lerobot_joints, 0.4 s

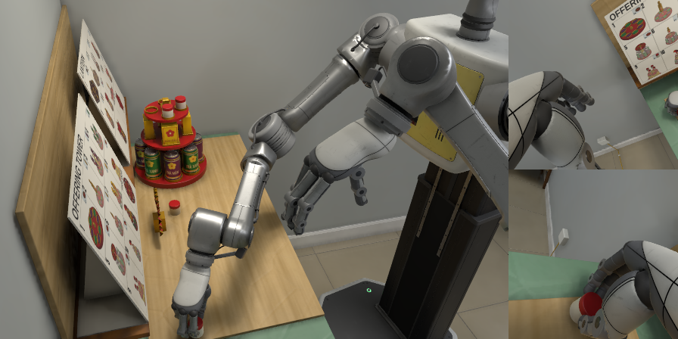R joints 50 13 -59 64 43 -45 11, 725 38 49, 0 0 -100, 71 70 0, 27, tips 15 29 134, 25 71 135, 7 73 135, -11 45 61. L joints 61 62 -27 133 68 -108 69, 572 241 515, 0 0 -100, -100 0 0, 104, tips 9 10 133, 25 -112 135, 7 -113 135, -11 -113 131. Torso joints 817. Base. Camera 907 649 948, -37 -72 -59, -90 43 4
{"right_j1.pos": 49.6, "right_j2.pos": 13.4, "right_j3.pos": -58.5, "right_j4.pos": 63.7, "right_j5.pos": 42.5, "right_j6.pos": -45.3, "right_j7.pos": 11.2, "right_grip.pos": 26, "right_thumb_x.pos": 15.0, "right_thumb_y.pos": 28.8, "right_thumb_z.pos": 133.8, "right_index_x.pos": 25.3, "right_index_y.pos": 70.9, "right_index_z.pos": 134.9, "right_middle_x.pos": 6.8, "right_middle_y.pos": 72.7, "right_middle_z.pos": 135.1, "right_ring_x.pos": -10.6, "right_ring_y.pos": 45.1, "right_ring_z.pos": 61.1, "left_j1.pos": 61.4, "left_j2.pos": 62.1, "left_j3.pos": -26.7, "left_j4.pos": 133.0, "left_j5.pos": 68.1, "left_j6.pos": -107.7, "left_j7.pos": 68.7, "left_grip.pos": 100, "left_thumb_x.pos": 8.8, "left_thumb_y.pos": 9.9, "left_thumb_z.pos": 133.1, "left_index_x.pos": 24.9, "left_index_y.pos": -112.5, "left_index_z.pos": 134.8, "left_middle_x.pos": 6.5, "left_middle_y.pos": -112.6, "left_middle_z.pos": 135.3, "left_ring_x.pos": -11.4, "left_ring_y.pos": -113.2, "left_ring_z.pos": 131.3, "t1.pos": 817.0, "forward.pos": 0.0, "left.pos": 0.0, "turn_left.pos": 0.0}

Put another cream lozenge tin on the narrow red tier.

{"right_j1.pos": 48.4, "right_j2.pos": 20.5, "right_j3.pos": -57.7, "right_j4.pos": 73.8, "right_j5.pos": 43.9, "right_j6.pos": -49.0, "right_j7.pos": 12.6, "right_grip.pos": 12, "right_thumb_x.pos": 15.0, "right_thumb_y.pos": 45.8, "right_thumb_z.pos": 129.3, "right_index_x.pos": 24.4, "right_index_y.pos": 63.5, "right_index_z.pos": 133.0, "right_middle_x.pos": 6.8, "right_middle_y.pos": 63.7, "right_middle_z.pos": 132.1, "right_ring_x.pos": -11.6, "right_ring_y.pos": 46.1, "right_ring_z.pos": 60.2, "left_j1.pos": 61.3, "left_j2.pos": 62.1, "left_j3.pos": -26.8, "left_j4.pos": 133.1, "left_j5.pos": 68.0, "left_j6.pos": -107.7, "left_j7.pos": 68.8, "left_grip.pos": 100, "left_thumb_x.pos": 8.8, "left_thumb_y.pos": 9.9, "left_thumb_z.pos": 133.1, "left_index_x.pos": 24.9, "left_index_y.pos": -112.5, "left_index_z.pos": 134.8, "left_middle_x.pos": 6.5, "left_middle_y.pos": -112.6, "left_middle_z.pos": 135.3, "left_ring_x.pos": -11.4, "left_ring_y.pos": -113.2, "left_ring_z.pos": 131.3, "t1.pos": 817.8, "forward.pos": 0.0, "left.pos": 0.0, "turn_left.pos": 0.0}
